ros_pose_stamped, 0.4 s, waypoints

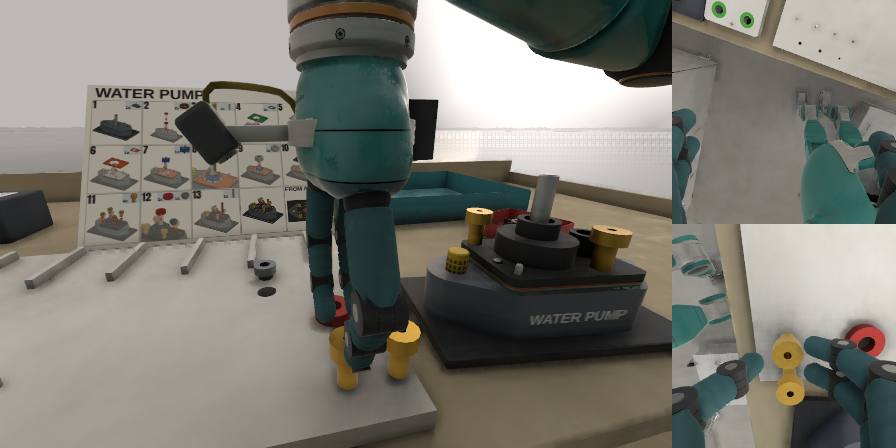R 324 -127 72, -1 0 -100, 96 -29 -1, 30, tips 0 -24 145, 12 23 147, -12 23 147. L 344 275 398, 0 0 -100, 0 -100 0, 126, tips 0 75 145, 12 -74 147, -12 -74 147. Base. Head -29 18. Camera 190 -45 189, 83 -45 -31, -48 -88 0
right_pose: {position: {x: 0.3241, y: -0.1273, z: 0.0716}, orientation: {x: -0.802, y: -0.598, z: 0.004, w: 0.001}}
right_gripper: {position: 0.0301}
right_thumb: {thumb_x: 0.0000, thumb_y: -0.0241, thumb_z: 0.1451}
right_index: {index_x: 0.0115, index_y: 0.0232, index_z: 0.1468}
right_middle: {middle_x: -0.0115, middle_y: 0.0229, middle_z: 0.1465}
left_pose: {position: {x: 0.3437, y: 0.2753, z: 0.3977}, orientation: {x: 1.000, y: 0.001, z: 0.000, w: 0.000}}
left_gripper: {position: 0.1261}
left_thumb: {thumb_x: 0.0000, thumb_y: 0.0751, thumb_z: 0.1454}
left_index: {index_x: 0.0115, index_y: -0.0741, index_z: 0.1465}
left_middle: {middle_x: -0.0115, middle_y: -0.0741, middle_z: 0.1465}
base: {forward: 0.0000, left: 0.0000, turn_left: 0.000}
head: {pan: -0.499, tilt: 0.319}

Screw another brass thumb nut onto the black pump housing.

right_pose: {position: {x: 0.3243, y: -0.1276, z: 0.0599}, orientation: {x: -0.801, y: -0.599, z: 0.004, w: 0.001}}
right_gripper: {position: 0.0304}
right_thumb: {thumb_x: 0.0000, thumb_y: -0.0237, thumb_z: 0.1451}
right_index: {index_x: 0.0115, index_y: 0.0232, index_z: 0.1469}
right_middle: {middle_x: -0.0115, middle_y: 0.0234, middle_z: 0.1465}
left_pose: {position: {x: 0.3437, y: 0.2754, z: 0.3977}, orientation: {x: 1.000, y: 0.001, z: 0.000, w: 0.000}}
base: {forward: 0.0001, left: 0.0000, turn_left: 0.000}
head: {pan: -0.496, tilt: 0.317}
